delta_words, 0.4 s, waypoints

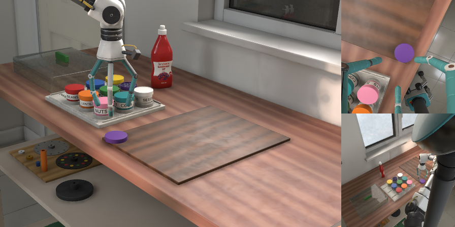R -159 570 1476, -1 100 1, -85 0 -52, 87, tips 0 -50 199, 43 25 199, -43 25 200. Base. Camera 1603, 1 37 93, 100 -2 0

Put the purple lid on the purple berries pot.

R right 13 down 55 near 25 tipaway 0 open 1t500500500i500500500m499500500 B500500500
